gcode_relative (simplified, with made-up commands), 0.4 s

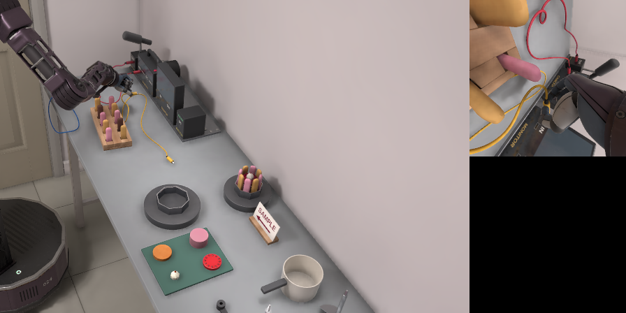R 457 -340 75, 44 -65 -62, 67 69 -25, 3, tips 15 27 91, 16 48 92, 5 38 53, -9 36 47, -18 35 43. Base. Camera -884 -1508 1295, 68 35 -64, 54 -84 11

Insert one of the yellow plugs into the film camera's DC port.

G91 G1 X74.0 Y41.8 Z-19.2 A-2.1 B3.1 C9.9 S0.0
M100 (thumb) -0.1 2.0 -2.0
M100 (index) 0.4 -2.9 -1.9
